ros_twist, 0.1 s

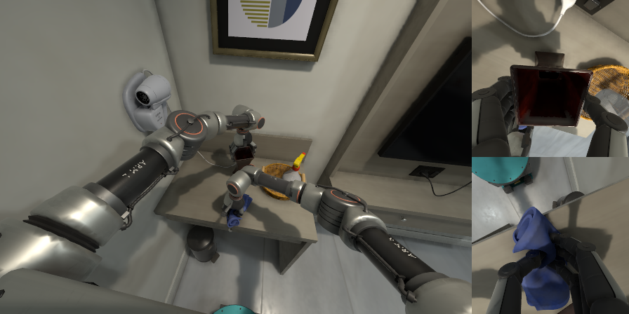R 504 97 786, 0 12 -99, 31 95 11, 9, tips 0 -14 145, 23 6 146, 0 12 147, -23 -3 145. L 751 84 945, 1 -3 -100, 35 -93 3, 89, tips 0 57 145, 23 -50 147, 0 -50 146, -23 -50 146. Camera 130 13 1507, 72 13 -68, 17 -99 0

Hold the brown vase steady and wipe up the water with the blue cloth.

right_twist: {linear: {x: 0.080, y: 0.082, z: -0.002}, angular: {x: 0.00, y: 0.00, z: 0.00}}
right_gripper: {position: 0.000}
right_thumb: {thumb_x: 0.000, thumb_y: 0.000, thumb_z: 0.000}
right_index: {index_x: 0.000, index_y: 0.000, index_z: 0.000}
right_middle: {middle_x: 0.000, middle_y: 0.000, middle_z: 0.000}
right_ring: {ring_x: 0.000, ring_y: 0.000, ring_z: 0.000}
left_twist: {linear: {x: -0.001, y: 0.003, z: 0.000}, angular: {x: 0.00, y: 0.00, z: 0.00}}
left_gripper: {position: 0.074}
left_thumb: {thumb_x: 0.000, thumb_y: 0.000, thumb_z: 0.000}
left_index: {index_x: 0.000, index_y: 0.000, index_z: 0.000}
left_middle: {middle_x: 0.000, middle_y: 0.000, middle_z: 0.000}
left_ring: {ring_x: 0.000, ring_y: 0.000, ring_z: 0.000}
